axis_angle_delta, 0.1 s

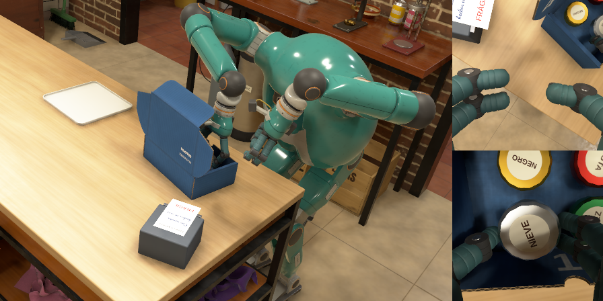R 521 61 857, 19 -1 -98, -2 -100 1, 51, tips 0 -33 145, 12 35 147, -12 34 146. L 582 265 1016, 23 -34 -91, -76 -65 5, 31, tips 0 25 130, 12 -23 131, -12 -23 131. Base. Camera 1414 978 1716, -61 -58 -54, -75 64 15

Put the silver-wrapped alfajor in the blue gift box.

right position: -0.2 0.1 -2.9; rotation: 0.08 0.99 0.08 2.8; gripper: 3.6; thumb: 0.0 1.1 -0.2; index: 0.0 -1.3 -0.2; middle: 0.0 -0.5 -0.1
left position: 0.0 0.0 0.0; gripper: 3.1; thumb: 0.0 0.0 0.0; index: 0.0 0.0 0.0; middle: 0.0 0.0 0.0
base: 0.0 0.0 0.0
